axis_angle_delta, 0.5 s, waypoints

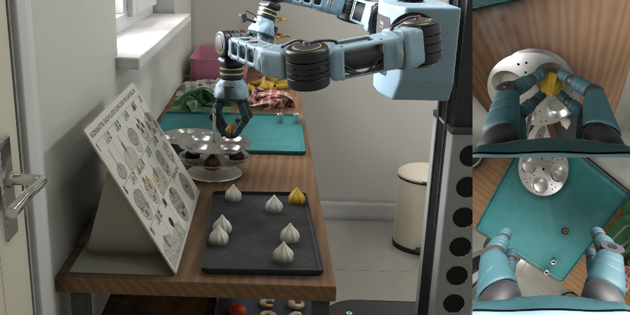R 461 -314 221, 28 20 -94, 57 -82 0, 112, tips 18 -66 131, 19 66 131, -19 66 132, -19 -66 131. L 500 93 108, 0 0 -100, -99 17 0, 15, tips 19 16 131, 19 -16 131, -19 -15 131, -19 16 130. Base. Camera 400 1782 564, 5 -95 -30, -100 -5 1

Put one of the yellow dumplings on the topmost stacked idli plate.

right position: 0.0 0.0 0.0; rotation: -0.99 0.15 -0.02 0.1; gripper: 11.1; index: 0.0 0.0 0.0; middle: 0.0 -0.1 0.0; ring: 0.0 0.0 0.0
left position: -0.1 0.0 -1.1; rotation: -0.25 -0.55 -0.80 0.1; gripper: 2.1; thumb: 0.0 0.3 0.0; index: 0.0 -0.3 0.0; middle: 0.0 -0.3 0.0; ring: 0.0 0.3 0.0
base: 0.0 0.0 0.0
